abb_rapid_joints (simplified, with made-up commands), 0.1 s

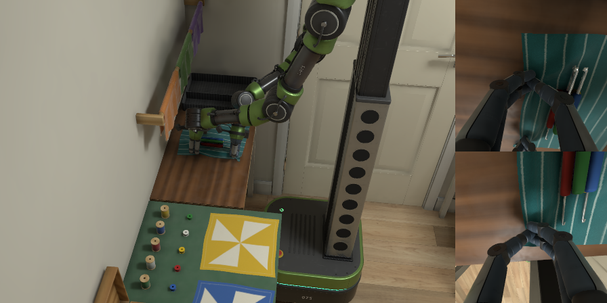R joints -40 -2 76 36 -49 110, 369 73 19, 10 0 -99, 0 -100 0, 0, tips 0 -2 145, 12 2 147, -12 3 146. L joints -11 13 58 43 -64 81, 530 70 19, 10 0 -99, 0 -100 0, 0, tips 0 2 145, 12 -2 147, -12 -3 146. Torso joints 783. Base. Camera 181 1669 1506, 10 -73 -68, -99 -13 0
T_ROB_R: MoveAbsJ [-40.3,-1.7,76.2,35.7,-48.6,110.0], v10, fine, tool0;
T_ROB_R: g_MoveTo 0.0;
T_ROB_R: Set_thumb [0.0,-1.9,145.1];
T_ROB_R: Set_index [11.5,1.7,147.2];
T_ROB_R: Set_middle [-11.5,2.9,146.0];
T_ROB_L: MoveAbsJ [-10.6,12.9,58.1,43.5,-64.1,81.1], v10, fine, tool0;
T_ROB_L: g_MoveTo 0.0;
T_ROB_L: Set_thumb [0.0,1.5,145.3];
T_ROB_L: Set_index [11.5,-1.8,147.3];
T_ROB_L: Set_middle [-11.5,-3.5,145.9];
Set_torso [783.2];
Set_base [0.0,0.0,0.0];

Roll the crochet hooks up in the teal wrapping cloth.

T_ROB_R: MoveAbsJ [-40.0,-2.5,78.7,35.0,-50.0,111.0], v100, fine, tool0;
T_ROB_R: Set_thumb [0.0,13.8,136.3];
T_ROB_R: Set_index [11.5,-12.2,140.5];
T_ROB_R: Set_middle [-11.5,-8.2,140.8];
T_ROB_L: MoveAbsJ [-11.0,12.0,61.0,42.8,-65.4,82.9], v150, fine, tool0;
T_ROB_L: Set_thumb [0.0,-14.6,136.3];
T_ROB_L: Set_index [11.5,13.0,139.7];
T_ROB_L: Set_middle [-11.5,8.1,140.5];
Set_base [-0.1,0.1,0.0];
